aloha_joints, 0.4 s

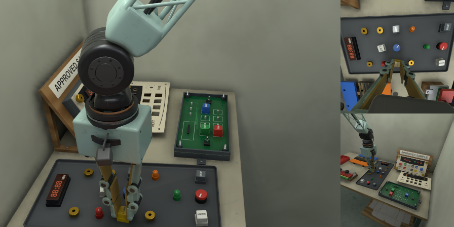R joints -14 49 91 0 40 110, 861 202 41, 0 0 -100, -99 11 0, 21. Torso joints 145. Base. Camera 706 673 604, 10 -83 -56, -99 -12 0
[-0.238, 0.848, 1.589, -0.001, 0.707, 1.924, 0.12, 0.145, 0.000, 0.000, 0.000]

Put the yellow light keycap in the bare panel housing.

[-0.238, 0.841, 1.589, -0.001, 0.714, 1.924, 0.06, 0.145, 0.000, 0.000, 0.000]
